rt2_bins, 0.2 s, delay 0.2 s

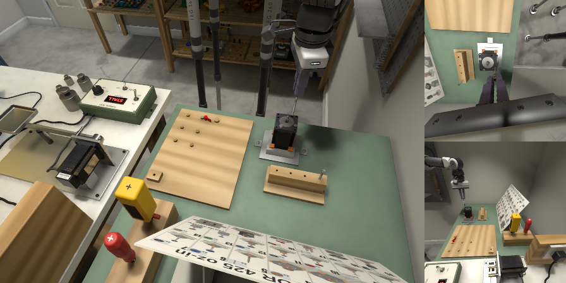R 597 290 209, -1 1 -100, -96 -26 0, 7. Base. Camera 1103 255 612, -58 -23 -78, -29 96 -7

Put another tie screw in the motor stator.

0 129 128 124 128 128 128 255 128 128 128
